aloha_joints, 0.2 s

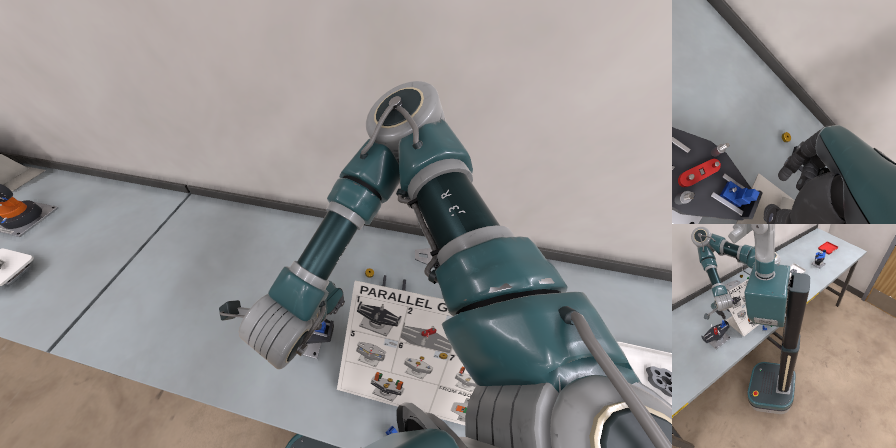R joints 98 16 -125 136 -114 100 -23, 327 -73 979, -11 -13 -98, 81 -59 -1, 15, tips 15 26 124, 15 68 125, 6 44 74, -10 40 66, -21 39 60. Torso joints 797. Base. Camera 126 -30 1514, 60 -23 -76, -36 -93 0
[1.705, 0.271, -2.179, 2.375, -1.995, 1.738, -0.407, 0.16, 0.015, 0.026, 0.124, 0.015, 0.068, 0.125, 0.006, 0.044, 0.074, -0.010, 0.040, 0.066, -0.021, 0.039, 0.060, 0.797, 0.000, 0.000, 0.000]

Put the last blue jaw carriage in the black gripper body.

[1.704, 0.268, -2.178, 2.380, -1.994, 1.742, -0.399, 0.16, 0.015, 0.026, 0.124, 0.015, 0.068, 0.125, 0.006, 0.044, 0.074, -0.010, 0.040, 0.065, -0.021, 0.039, 0.060, 0.797, -0.009, 0.000, 0.016]
